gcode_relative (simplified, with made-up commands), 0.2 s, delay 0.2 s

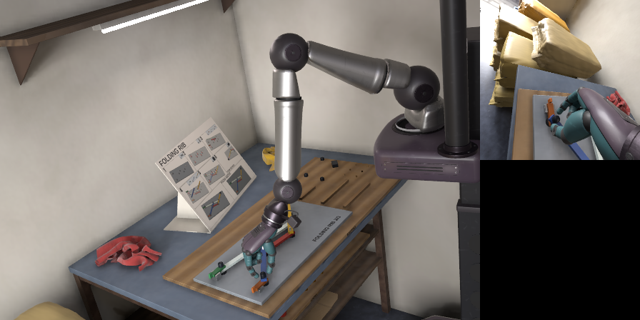R 412 360 824, 0 0 -100, 70 72 0, 11, tips 15 29 124, 16 66 125, 6 44 71, -10 41 63, -22 40 57. Base. Camera -252 1378 1661, 50 -77 -38, -86 -47 -18

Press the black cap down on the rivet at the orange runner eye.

G91 G1 X0.5 Y-0.1 Z3.6 A0.0 B0.0 C0.0 S12.3
